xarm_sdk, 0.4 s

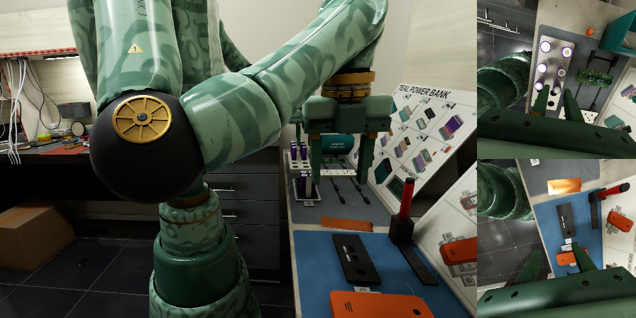R 315 -289 176, 0 0 -100, 99 -13 0, 57. L 384 218 82, 1 0 -100, 99 -13 1, 28. Base. Camera 173 -648 338, -3 94 -33, 100 1 -6
right.set_servo_cartesian([315.1, -288.8, 175.6, 179.7, 0.0, 82.4])
right.set_gripper_position(442)
left.set_servo_cartesian([384.2, 217.6, 81.8, 179.5, -0.1, 82.6])
left.set_gripper_position(213)
base.move(0.0, 0.0, 0.0)

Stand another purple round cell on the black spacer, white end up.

left.set_servo_cartesian([385.5, 218.8, 70.7, 179.5, -0.1, 82.6])
base.move(-0.1, 0.0, 0.0)
